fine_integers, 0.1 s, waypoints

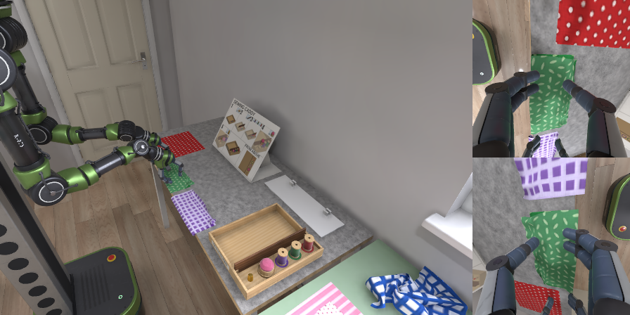R 535 -83 58, 28 0 -96, -96 1 -28, 37, tips 0 -27 146, 12 26 146, -12 26 147. L 528 96 58, 28 1 -96, 96 0 28, 36, tips 0 27 146, 12 -26 147, -12 -27 146. Base. Camera 279 -1093 837, 42 72 -56, 86 -50 0
53535,-8310,5839,-20649,20786,-2911,3652,0,-2749,14568,1151,2598,14635,-1151,2628,14662,52819,9594,5777,20729,20758,2997,3604,0,2691,14571,1152,-2596,14663,-1151,-2651,14644,0,0,0

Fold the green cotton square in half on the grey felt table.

56816,-7439,3239,-20183,20140,-3869,3630,0,-2753,14564,1152,2603,14629,-1151,2661,14652,55815,8780,3177,20146,20162,3907,3584,0,2695,14567,1151,-2593,14727,-1152,-2589,14720,-3,72,1
